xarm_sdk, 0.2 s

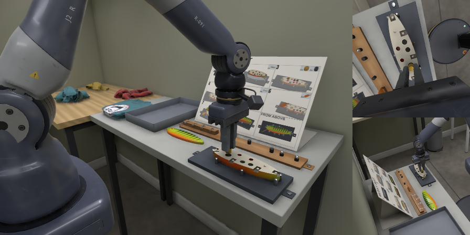R 471 -148 68, 1 0 -100, -100 0 -1, 15. Base. Camera 40 -438 332, 62 71 -33, 74 -67 -6
arm.set_servo_cartesian([470.9, -148.1, 68.2, -179.6, 0.0, -90.0])
arm.set_gripper_position(116)
base.move(0.0, 0.0, 0.0)

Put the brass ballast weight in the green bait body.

arm.set_servo_cartesian([471.6, -148.1, 63.7, -179.6, 0.1, -90.0])
arm.set_gripper_position(93)
